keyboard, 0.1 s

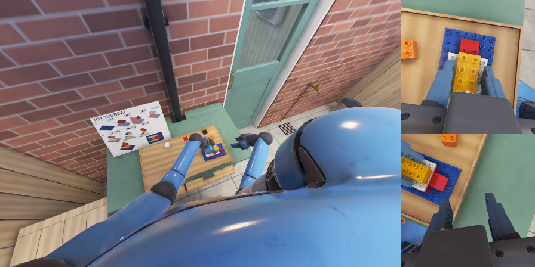R 229 773 428, -45 82 36, 63 0 78, 50. L 92 817 406, 53 83 17, 32 0 -95, 42. Base. Camera 897, 0 84 54, 100 0 0

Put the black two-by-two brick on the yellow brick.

R> a10 f2 w7 e2 x3 L> a4 r9
